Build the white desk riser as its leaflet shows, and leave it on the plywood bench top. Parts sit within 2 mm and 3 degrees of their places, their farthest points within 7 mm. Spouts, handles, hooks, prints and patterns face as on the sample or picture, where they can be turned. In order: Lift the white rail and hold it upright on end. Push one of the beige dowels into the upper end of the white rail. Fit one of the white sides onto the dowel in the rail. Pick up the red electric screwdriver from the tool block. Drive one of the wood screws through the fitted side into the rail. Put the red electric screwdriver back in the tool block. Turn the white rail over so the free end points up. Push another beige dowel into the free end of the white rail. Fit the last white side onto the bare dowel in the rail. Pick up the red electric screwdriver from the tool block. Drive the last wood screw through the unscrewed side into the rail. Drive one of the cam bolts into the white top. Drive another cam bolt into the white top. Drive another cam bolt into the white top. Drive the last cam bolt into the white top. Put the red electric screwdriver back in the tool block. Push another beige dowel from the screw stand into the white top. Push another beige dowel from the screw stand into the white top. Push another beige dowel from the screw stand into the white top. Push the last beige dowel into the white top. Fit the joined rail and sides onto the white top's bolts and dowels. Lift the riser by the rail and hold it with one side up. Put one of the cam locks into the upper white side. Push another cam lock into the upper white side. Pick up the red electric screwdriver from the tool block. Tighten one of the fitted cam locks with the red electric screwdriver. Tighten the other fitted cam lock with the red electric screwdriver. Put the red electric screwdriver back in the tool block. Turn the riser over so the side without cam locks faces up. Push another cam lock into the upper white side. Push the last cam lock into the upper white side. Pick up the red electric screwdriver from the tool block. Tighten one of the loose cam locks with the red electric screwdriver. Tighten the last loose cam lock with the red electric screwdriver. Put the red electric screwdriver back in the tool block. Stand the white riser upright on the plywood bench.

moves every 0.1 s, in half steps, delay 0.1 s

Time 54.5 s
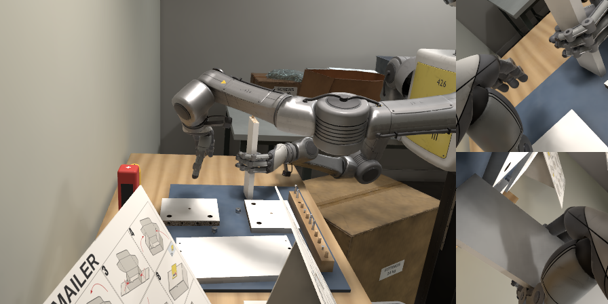C520 R518617547400496504496499400023t515527631i524572633m507561633r489570629e637643614 L491614518500600501493501400104t507524626i525373625m506372626r489371622e563558453

Rt494539485e493496510 L479584478501480501500e505538514
Rt494539485 L486562483500484503500
Rt494539485 L493538490499490501500
Rt493539485 L499514496
Rt493539485 L501502499
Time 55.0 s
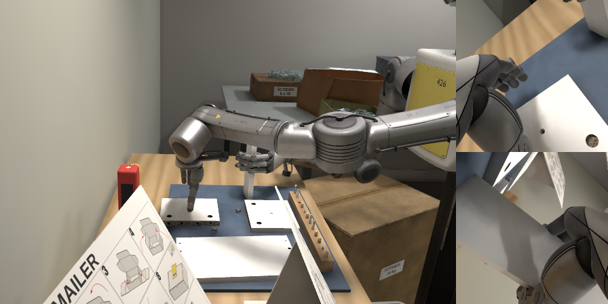C520 R518617547400496504496499400023t515527631i524573633m507561633r489570629e637642615 L486633513500600501510501400104t507524626i525373625m506372626r489371622e565568455

Rt493539485
Rt493539485
Rt493539485
Rt493539485
Rt493539485
Rt493539485 L504496501
Rt493539485
Rt493539485
Rt493539485
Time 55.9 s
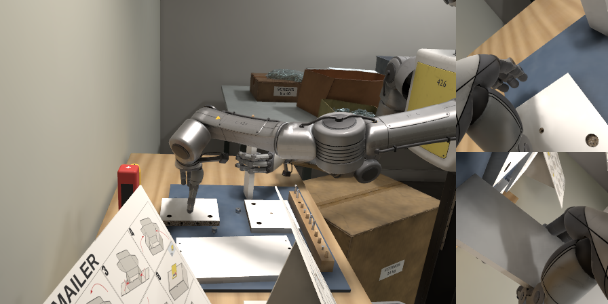C520 R518617547400496504496499400023t515527631i524573633m507561633r489570629e637642615 L486633514500600501510501400104t507524626i525373625m506372626r489371622e565568455

Rt493539485
Rt493539485 L504504499
Rt493539485 L504514499501500501500
Rt493539485r501495499 L504526499503500500500
Rt493539485 L503534497
Rt493539485 L503534500
Rt493539485 L504530501
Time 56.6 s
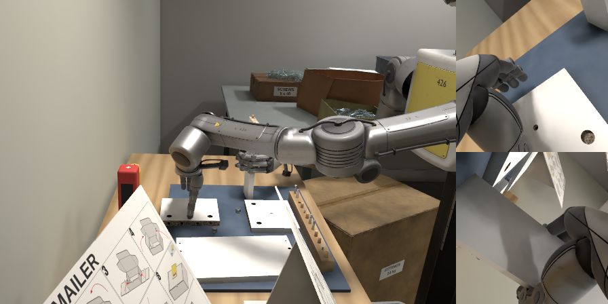C520 R518617547400496504496499400023t515527631i524573633m507561633r489570629e637642615 L486638513500600503510503400104t507524626i525373625m506372626r489371622e565570457

Rt493539485 L504522499
Rt493539485 L504516499
Rt493539485
Rt493539485 L503500500
Rt493539485 L503498497t500501500i500499500m500501500
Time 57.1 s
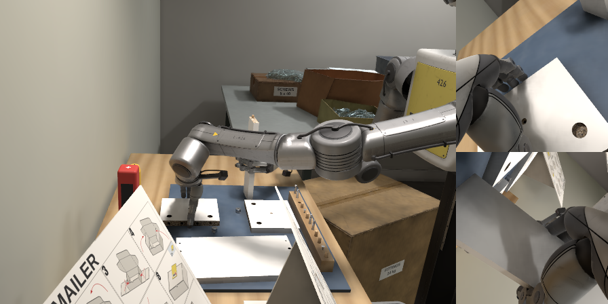C520 R518617547400496504496499400023t515527631i525573633m507561633r490570629e637642615 L486644514500600502509502400104t507524626i525373625m506372626r489371622e565573461

Rt493539485 Lt501496501i500503502m500504503r500504503
Rt493539485 Lt501495502i500504504m500505504r500505504
Rt493539485 Li500505504m500505504r500505504
Rt493539485 Lt500496502i500505504m500506504r500506504
Rt493539485 Lt500498501i500503501m500502500r500506504
